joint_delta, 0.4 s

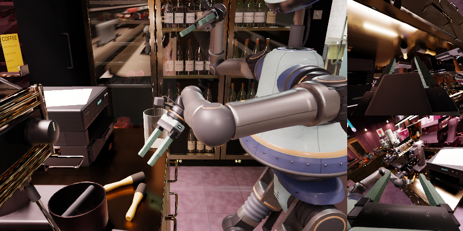R joints 61 63 5 128 -68 76 39, 337 -180 1330, 54 80 -25, 68 -60 -42, 80. L joints 85 21 -94 110 -136 108 115, 490 115 974, 60 36 -71, -50 87 1, 54. Torso joints 359. Camera 419 807 1361, -1 -94 -35, -100 2 -1

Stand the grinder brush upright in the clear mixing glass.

R504500497499500500501500 L518510427486494422531488
